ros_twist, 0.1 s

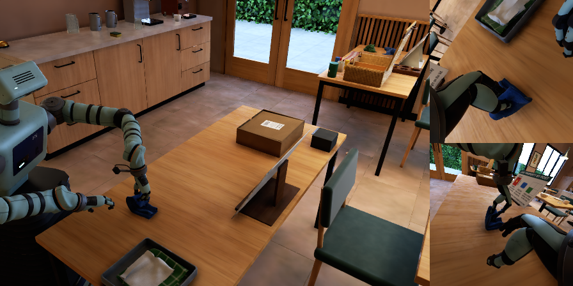R 458 -101 107, -14 49 -86, 91 40 8, 54, tips 8 6 104, 17 76 105, 4 70 105. L 560 15 76, -38 19 -90, -81 40 43, 3, tips 13 -28 105, 18 -44 106, 6 -44 105. Base. Camera 1017 -1014 968, -13 86 -50, 99 16 2

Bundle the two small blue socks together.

right_twist: {linear: {x: 0.000, y: 0.000, z: 0.000}, angular: {x: 0.00, y: 0.00, z: 0.00}}
right_gripper: {position: 0.054}
right_thumb: {thumb_x: 0.000, thumb_y: 0.000, thumb_z: 0.000}
right_index: {index_x: 0.000, index_y: 0.000, index_z: 0.000}
right_middle: {middle_x: 0.000, middle_y: 0.000, middle_z: 0.000}
left_twist: {linear: {x: 0.026, y: -0.002, z: -0.005}, angular: {x: 0.09, y: 0.24, z: 0.18}}
left_gripper: {position: 0.001}
left_thumb: {thumb_x: 0.000, thumb_y: 0.000, thumb_z: 0.000}
left_index: {index_x: 0.000, index_y: 0.000, index_z: 0.000}
left_middle: {middle_x: 0.000, middle_y: 0.000, middle_z: 0.000}
cmd_vel: {linear: {x: 0.000, y: 0.000}, angular: {z: 0.00}}
